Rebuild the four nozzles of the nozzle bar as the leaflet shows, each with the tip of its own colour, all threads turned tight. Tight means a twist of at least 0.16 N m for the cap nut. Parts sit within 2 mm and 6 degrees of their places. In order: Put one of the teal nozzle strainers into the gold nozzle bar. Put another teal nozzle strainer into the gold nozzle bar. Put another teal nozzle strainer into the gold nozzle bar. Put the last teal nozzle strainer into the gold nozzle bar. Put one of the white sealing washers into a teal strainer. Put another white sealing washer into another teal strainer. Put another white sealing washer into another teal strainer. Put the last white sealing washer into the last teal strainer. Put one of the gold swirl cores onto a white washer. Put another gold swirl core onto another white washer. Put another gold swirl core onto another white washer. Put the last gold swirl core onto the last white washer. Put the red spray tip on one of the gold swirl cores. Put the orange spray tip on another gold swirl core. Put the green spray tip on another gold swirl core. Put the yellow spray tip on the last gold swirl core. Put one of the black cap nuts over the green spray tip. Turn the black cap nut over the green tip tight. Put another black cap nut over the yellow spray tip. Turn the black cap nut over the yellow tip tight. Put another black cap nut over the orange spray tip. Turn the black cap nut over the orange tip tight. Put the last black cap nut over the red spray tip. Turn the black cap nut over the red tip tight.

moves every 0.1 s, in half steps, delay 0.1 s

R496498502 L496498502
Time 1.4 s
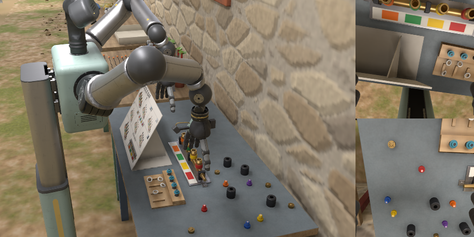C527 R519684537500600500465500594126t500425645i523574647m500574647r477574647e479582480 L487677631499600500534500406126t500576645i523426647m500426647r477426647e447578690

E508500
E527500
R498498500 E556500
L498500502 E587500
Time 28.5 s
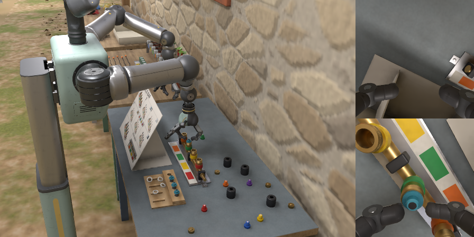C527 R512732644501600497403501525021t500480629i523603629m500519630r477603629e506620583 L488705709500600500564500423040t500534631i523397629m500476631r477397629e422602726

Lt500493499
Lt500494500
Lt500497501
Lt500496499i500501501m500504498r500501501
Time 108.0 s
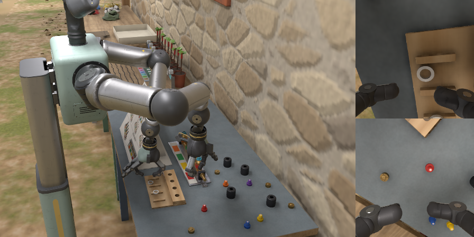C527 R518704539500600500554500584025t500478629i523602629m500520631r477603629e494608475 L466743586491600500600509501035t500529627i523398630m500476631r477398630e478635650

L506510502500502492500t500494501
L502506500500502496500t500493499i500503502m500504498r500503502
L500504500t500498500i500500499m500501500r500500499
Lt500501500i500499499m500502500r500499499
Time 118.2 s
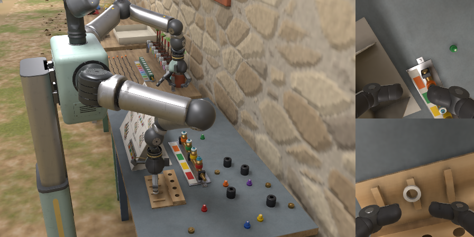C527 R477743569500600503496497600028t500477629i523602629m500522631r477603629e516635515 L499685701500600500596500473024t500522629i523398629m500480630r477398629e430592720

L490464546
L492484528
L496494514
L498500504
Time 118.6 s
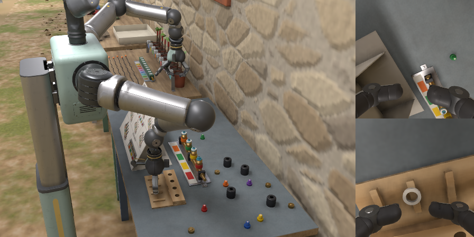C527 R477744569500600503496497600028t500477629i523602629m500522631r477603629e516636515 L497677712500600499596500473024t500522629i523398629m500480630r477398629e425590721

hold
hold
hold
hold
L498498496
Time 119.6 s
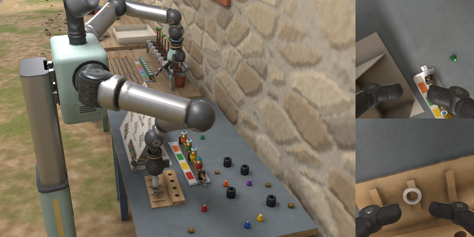C527 R477744569500600503496497600028t500477629i523602629m500522631r477603629e516636515 L497678712500600500596500473024t500522629i523398629m500480630r477398629e425590721

R496518496e492524488
R496524496e488534482
R498524498
R500518498502500498500
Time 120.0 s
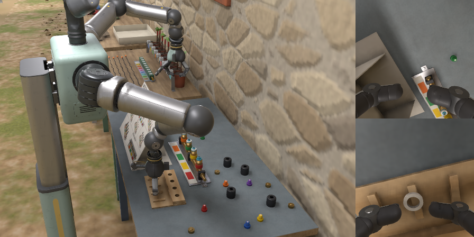C527 R476748568500600502496498600028t500477629i523602629m500522631r477603629e514640513 L497678712500600499596500473024t500522629i523398629m500480630r477398629e425590721

R498510500
R498504498
hold
hold
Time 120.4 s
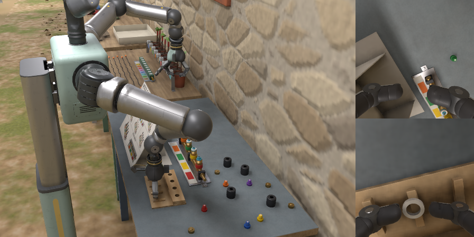C527 R477750568500600503496497600028t500477629i523602629m500522631r477603629e513642512 L497678712500600500596500473024t500522629i523398629m500480630r477398629e425590721

Rt500502500m500498500
Rt500506500m500495500
Rt500505500
Rt500504500m500495500
Rt500503500m500495500
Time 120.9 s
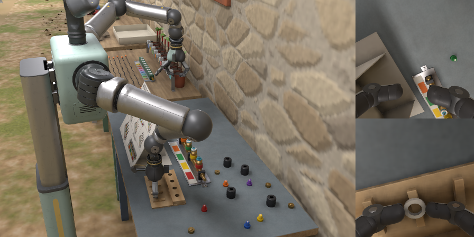C527 R477750568500600503496497600020t500481629i523602629m500519631r477603629e513642512 L497678712500600500596500473024t500522629i523398629m500480630r477398629e425590721

Rt500498500m500498499
Rt500500498i500496503m500495497r500496504
Rt500501498i500494505r500494505
Rt500503498i500494505m500495498r500494505
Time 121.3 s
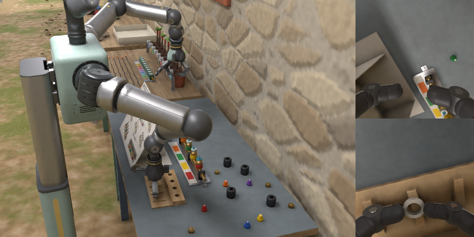C527 R477750568501600503496497600018t500480629i523601630m500516630r477601630e513642512 L497678712500600500596500473024t500522629i523398629m500480630r477398629e425590721

Ri500494505r500494505
Ri500494505r500494505
Rt500503499i500493505r500493505
Rr500496503
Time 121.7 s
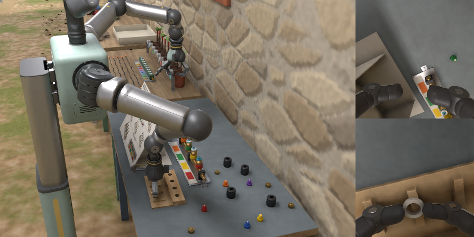C527 R477750568500600503496497600017t500481628i523596635m500516630r477594636e513642512 L497678712500600500596500473024t500522629i523398629m500480630r477398629e425590721

R498498498t500504499i500493504
R500490498i500493504r500498501
R502480500498502500500
R508464506498506500500i500494504m500495498r500499501
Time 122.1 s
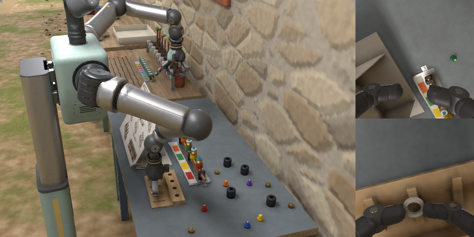C527 R477749568500600503496497600017t500481629i523589639m500516630r477590639e513642511 L497678712500600500596500473024t500522629i523398629m500480630r477398629e425590721

R518452514500510500500i500495503r500497501
R534448526500514500500
R548448538500518500500i500496502r500499500
R562454548498524500500r500496502e516454532
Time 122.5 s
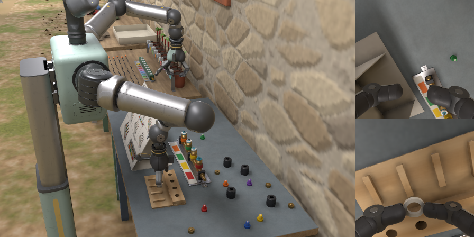C527 R483739573500600503505497600017t500481629i523584642m500516631r477586641e515635513 L497678712500600500596500473024t500522629i523398629m500480630r477398629e425590721

R570458556498528500500
R576460560500532500500
R578462560500534500500
R578466562500532498500
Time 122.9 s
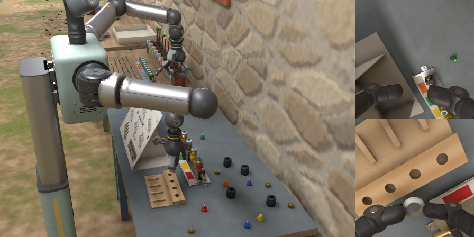C527 R499730585500600503527497596017t500481629i523582643m500516631r477583642e518627520 L497678712500600500596500473024t500522629i523398629m500480630r477398629e425590721

R576470560500530498500
R574476558500528500500e506484550
R570484554500522500500e504488550
R556498544502516498500e502500542 Le504494496
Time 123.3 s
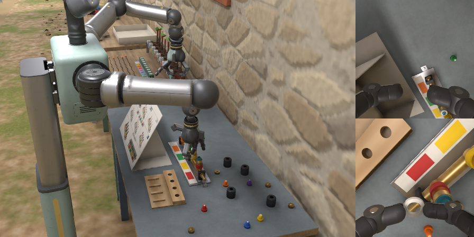C527 R516724599501600502547498588017t500481629i523582643m500516631r477583643e519623529 L497678712500600500596500473024t500522629i523398629m500480630r477398629e425590721

R538510530502510498500
R518514514502506500500
R506514502500504500500
R500508498
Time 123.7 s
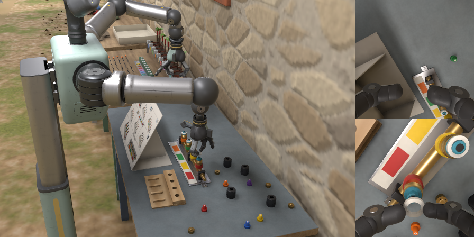C527 R523726605501600502554498584017t500481629i523582643m500516631r477583643e520624536 L497678712500600500596500473024t500522629i523398629m500480630r477398629e425589721

hold
hold
hold
R498506496502500500500
R498514494
